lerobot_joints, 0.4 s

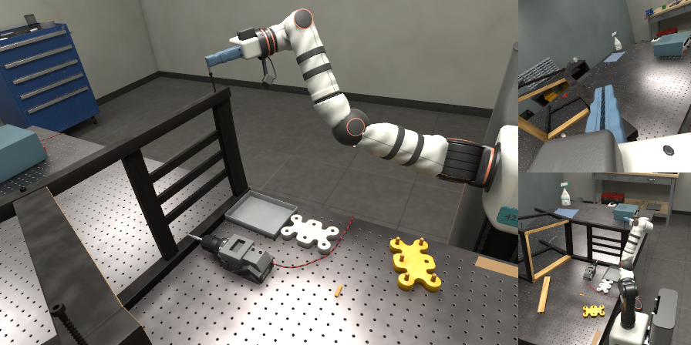R joints 123 60 57 11 -89 -23, 250 -708 401, 77 -63 -12, -64 -76 -14, 3. Torso joints 529. Camera 876 -182 627, -68 -47 -56, -51 86 -10
{"j1.pos": 123.2, "j2.pos": 60.0, "j3.pos": 56.6, "j4.pos": 10.8, "j5.pos": -88.8, "j6.pos": -23.2, "grip.pos": 3, "t1.pos": 529.0}

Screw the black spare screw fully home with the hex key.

{"j1.pos": 102.6, "j2.pos": 52.0, "j3.pos": 60.9, "j4.pos": -27.0, "j5.pos": -77.7, "j6.pos": 4.2, "grip.pos": 0, "t1.pos": 528.7}
